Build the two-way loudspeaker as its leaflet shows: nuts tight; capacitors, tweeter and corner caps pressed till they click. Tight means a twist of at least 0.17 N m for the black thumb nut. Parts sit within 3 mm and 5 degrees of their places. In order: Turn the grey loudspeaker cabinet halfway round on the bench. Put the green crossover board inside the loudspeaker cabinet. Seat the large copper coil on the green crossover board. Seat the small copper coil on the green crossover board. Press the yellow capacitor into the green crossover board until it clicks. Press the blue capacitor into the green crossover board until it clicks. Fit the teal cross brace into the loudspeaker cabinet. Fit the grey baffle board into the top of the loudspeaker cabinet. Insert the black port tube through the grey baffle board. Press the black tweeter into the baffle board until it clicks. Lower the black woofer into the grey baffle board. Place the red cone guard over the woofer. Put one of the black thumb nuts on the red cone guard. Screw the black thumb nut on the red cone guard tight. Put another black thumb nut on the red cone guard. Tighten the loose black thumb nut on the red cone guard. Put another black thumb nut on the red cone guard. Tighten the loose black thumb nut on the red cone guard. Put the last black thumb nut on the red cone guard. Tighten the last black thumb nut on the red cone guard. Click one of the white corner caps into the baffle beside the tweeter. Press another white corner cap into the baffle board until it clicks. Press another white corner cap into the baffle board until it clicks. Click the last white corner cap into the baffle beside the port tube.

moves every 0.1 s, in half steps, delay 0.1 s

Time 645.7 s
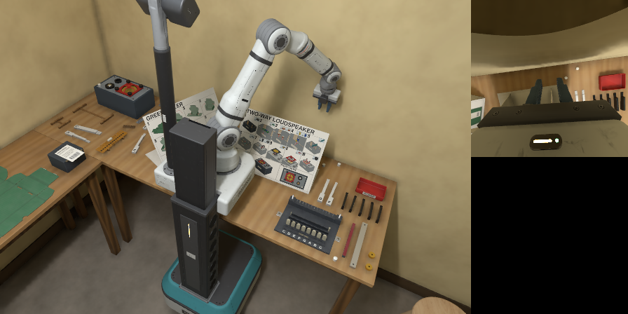C543 R614731585515596526587500450030e536624534

R502508493 B500500500
R507518482
R515536467
R526552454502498499500
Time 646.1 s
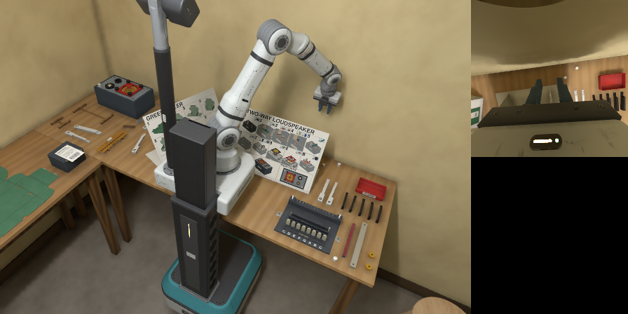C543 R615734581515596526587500450030e538625533

R539568449502496499500
R552578449502494499500
R564586455502492499500
R568588460502490499500
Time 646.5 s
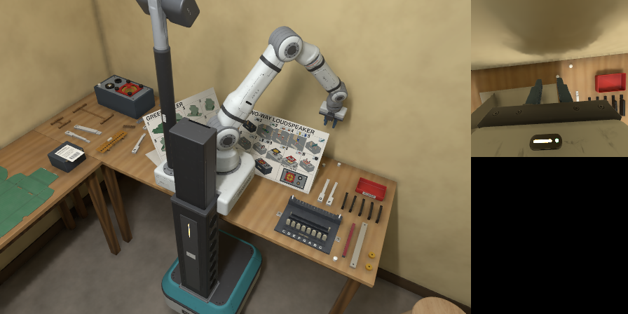C543 R626750571514595527589500454030e552633532

R567588466500488500500
R566588472500488500500
R561594482502482499500
R555596494502478499500
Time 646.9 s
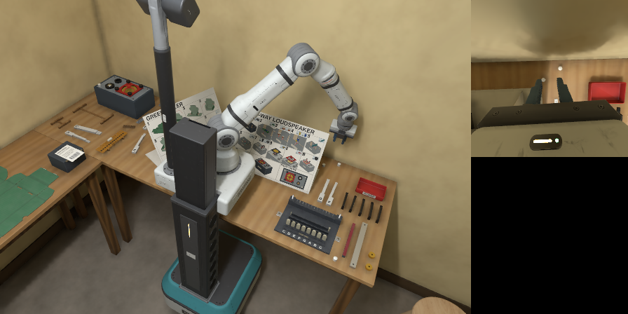C543 R639768565511595529593501463030e569648532

R544590505502476499500
R531578515502476499500
R518556514502482499500
R513534511500490497500
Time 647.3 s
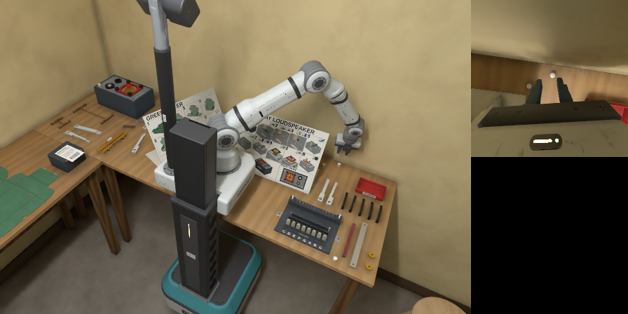C543 R646785567506595531598501478030e580663533

R506514505500496497500
hold
hold
hold
hold
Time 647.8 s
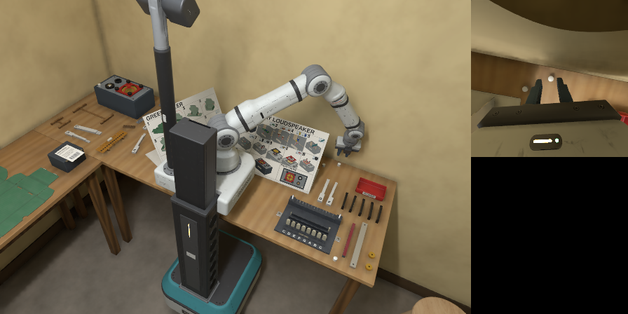C543 R647787568506595532598500480030e581665534

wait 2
R500510500
R500524500
R503546500
R504560502500498500500
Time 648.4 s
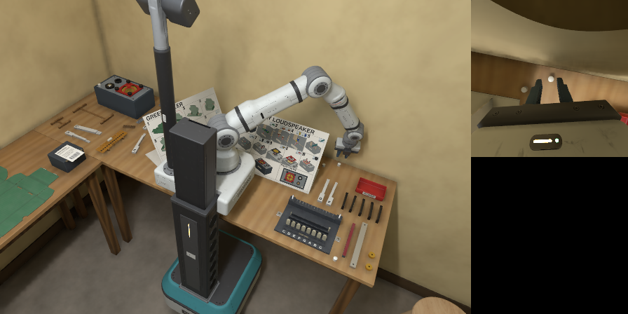C543 R647792568506595532598500480030e582668534

R503560500
R500548500
R500534500
R500524500
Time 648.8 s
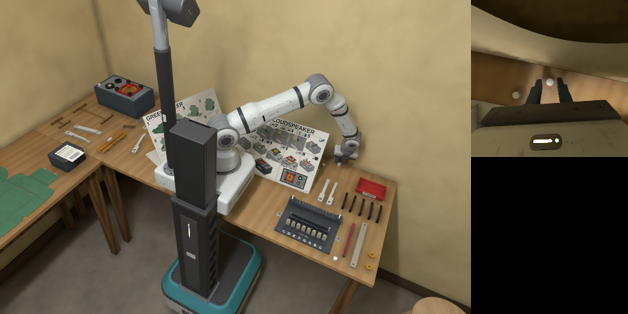C543 R648802568506595532598500481030e586676535

R500514500
hold
hold
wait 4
R500500500500500500470
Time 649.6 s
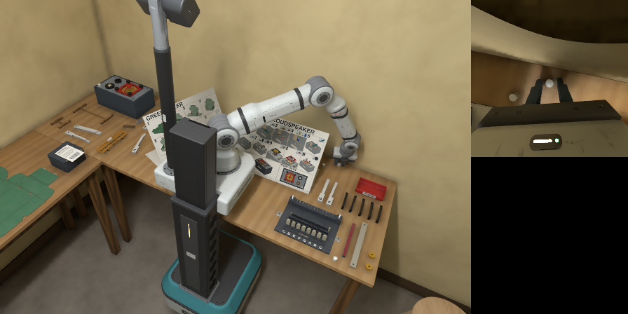C543 R648804568506595532598500481030e586677535

hold
hold
hold
hold
hold
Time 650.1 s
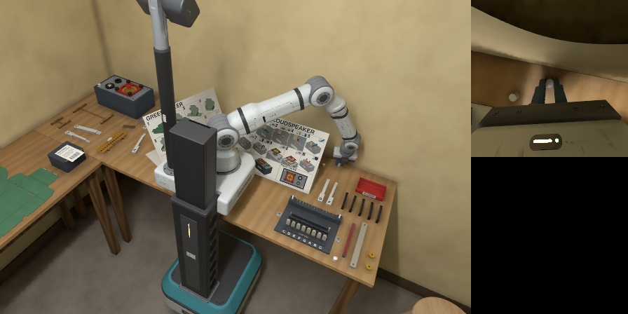C543 R648804568506595532598500481015e587677535

R500494500
R500486500
R500468500
R500448500
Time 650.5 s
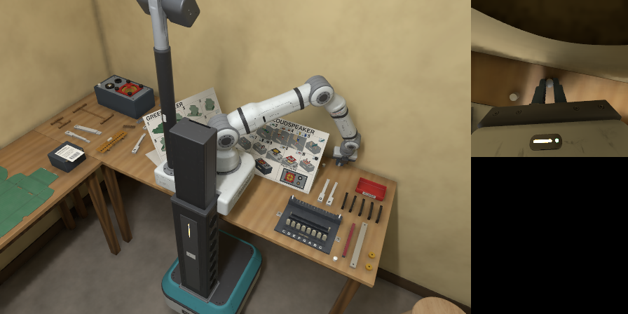C543 R648802568506595532598500481015e586675535

R500424500
R498402501
R486392505
R468392511500498500500
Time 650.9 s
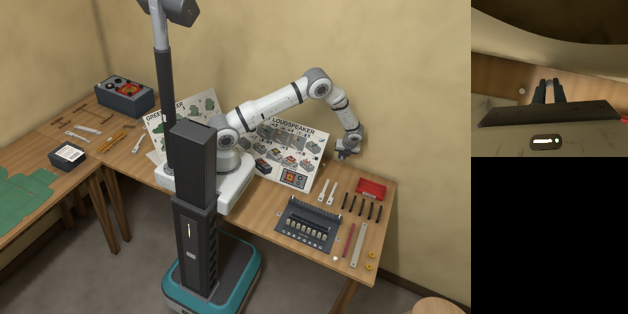C543 R648785568506595532598500481015e579662534

R447402516500496500500
R431412521500494503500
R417424526500492503500
R410432529500492500500
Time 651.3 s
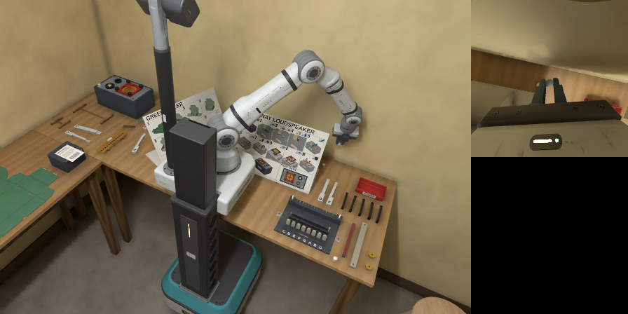C543 R636766572505595532599500484015e566645534

R404440531500492500500
R402446532501490502500
R400452533501490502500
R398456533501492502500
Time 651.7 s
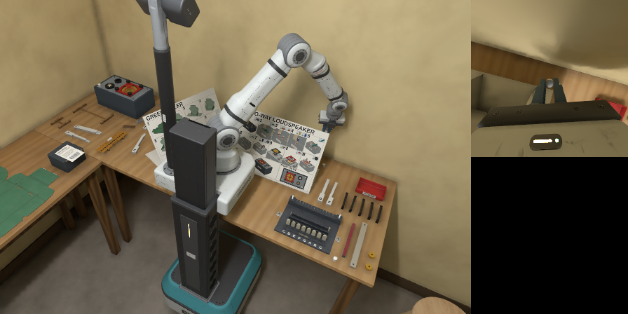C543 R616754578503595532599500490015e550632535

R396458534498492501500
R395460532498490501500
R396464534501490502500
R393466534501492502500
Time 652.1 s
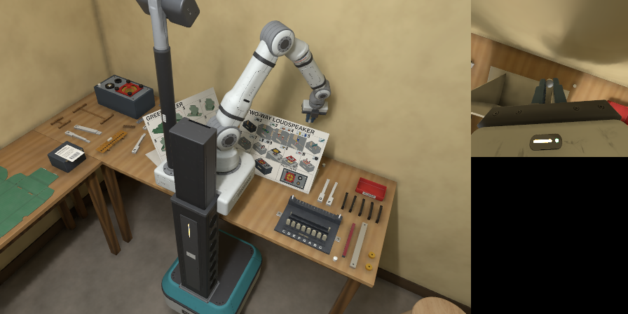C543 R594745585502595532600500496015e534623535

R393468534500492500500
R394470535500490500500
R394470535501490502500
R394470535500490503500
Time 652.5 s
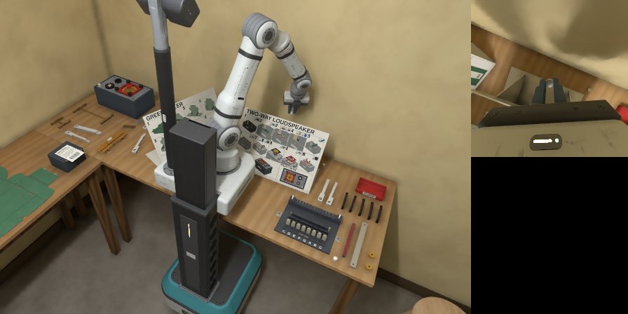C543 R572739592500595532600499502015e519618532

R393472536500490503500
R392474539500490500500
R394474541500490500500
R394474541501490502500
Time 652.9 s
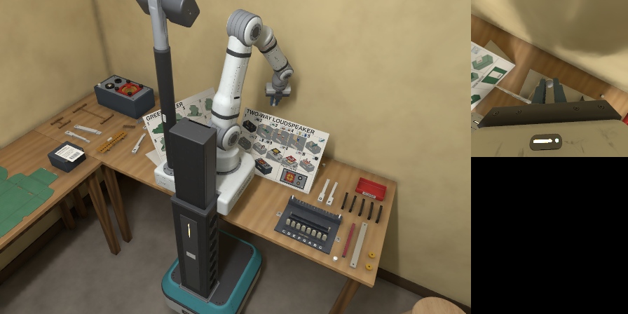C543 R550733600498595532600500509015e507615527

R394476541501490502500
R394480541501488502500
R393482544501488502500
R394484548501488502500
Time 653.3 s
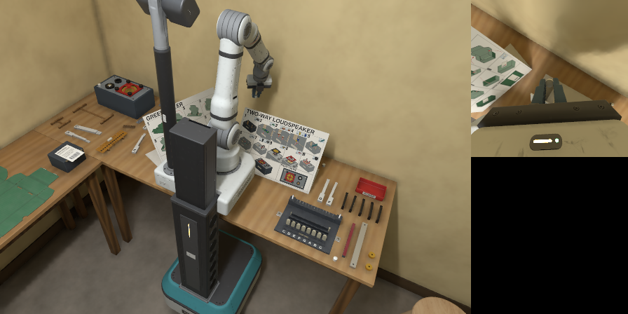C543 R528729608495595532599500516015e500614524

R395486550500488500500
R393490551498488501500
R396494554500488503500
R397498556501486502500
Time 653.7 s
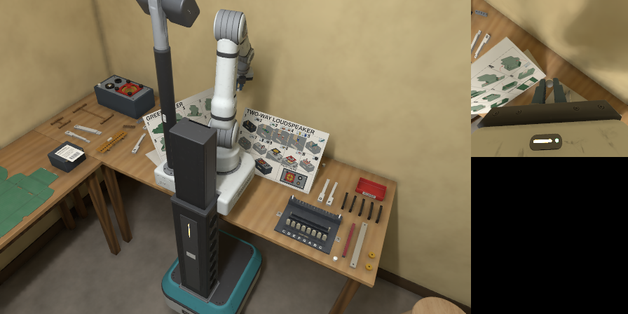C543 R506726617493595531597500524015e498614528

R399504559501486502500
R399510562501486502500
R399516562501486502500
R399518562500484500500
